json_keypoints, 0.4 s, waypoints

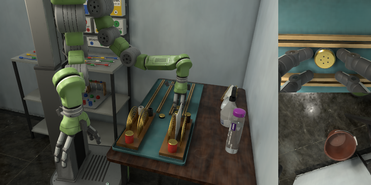R 202 -535 155, 0 0 -100, 48 88 0, 126, tips 18 -74 147, 18 74 147, -18 74 147, -18 -74 147. L 547 48 30, 0 0 -100, 18 98 0, 32, tips 18 24 147, 18 -24 146, -18 -24 147, -18 24 146. Base. Camera 511 -1138 698, -14 88 -45, 99 16 -1
{"right": {"points": [202.3, -535.5, 275.0, 167.1, -599.5, 155.0, 237.4, -471.4, 155.0], "thumb": [18.4, -73.8, 146.7], "index": [18.4, 73.7, 146.7], "middle": [-18.4, 73.7, 146.7], "ring": [-18.4, -73.7, 146.7]}, "left": {"points": [547.2, 47.5, 150.2, 551.4, 73.2, 30.2, 542.1, 21.8, 30.2], "thumb": [18.4, 24.0, 146.9], "index": [18.4, -24.2, 146.5], "middle": [-18.4, -24.0, 146.6], "ring": [-18.4, 23.9, 146.4]}, "base": [0.0, 0.0, 0.000]}

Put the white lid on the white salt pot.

{"right": {"points": [202.2, -536.4, 274.4, 166.7, -599.8, 154.2, 237.0, -471.7, 154.7], "index": [18.4, 73.6, 146.7], "middle": [-18.4, 73.6, 146.7]}, "left": {"points": [547.2, 47.9, 138.6, 551.8, 73.1, 18.5, 541.9, 22.2, 18.7], "thumb": [18.4, 23.3, 146.7], "index": [18.4, -24.3, 146.4], "middle": [-18.4, -23.9, 146.5], "ring": [-18.4, 24.2, 146.5]}, "base": [0.0, 0.1, 0.000]}
